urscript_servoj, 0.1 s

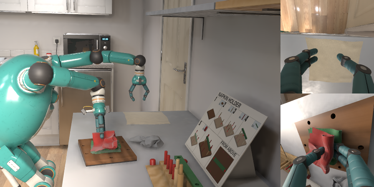R joints 97 109 -75 130 77 -89 -42, 394 -461 64, 6 -42 -90, 2 91 -42, 9, tips 0 -13 145, 12 13 146, -12 13 146. L joints 127 36 -91 49 -73 88 37, 660 87 99, 0 1 -100, 100 -4 0, 50, tips 0 34 145, 12 -33 147, -12 -33 147. Torso joints 358. Base. Camera 305 -1797 559, 19 96 -22, 98 -18 3
servoj([1.6851, 1.9089, -1.3151, 2.2750, 1.3443, -1.5615, -0.7361]) # right
rq_move(237) # right
set_thumb([0.000, -0.013, 0.145]) # right
set_index([0.012, 0.013, 0.146]) # right
set_middle([-0.012, 0.013, 0.146]) # right
servoj([2.2130, 0.6268, -1.5891, 0.8531, -1.2813, 1.5351, 0.6470]) # left
rq_move(154) # left
set_thumb([0.000, 0.034, 0.145]) # left
set_index([0.012, -0.033, 0.147]) # left
set_middle([-0.012, -0.033, 0.147]) # left
set_torso([0.358])
set_base([0.000, 0.000, 0.0000])

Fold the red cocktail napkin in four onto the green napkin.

rq_move(171) # right
set_thumb([0.000, -0.030, 0.146]) # right
set_index([0.012, 0.029, 0.147]) # right
set_middle([-0.012, 0.029, 0.146]) # right
servoj([2.2131, 0.6273, -1.5891, 0.8542, -1.2813, 1.5351, 0.6475]) # left
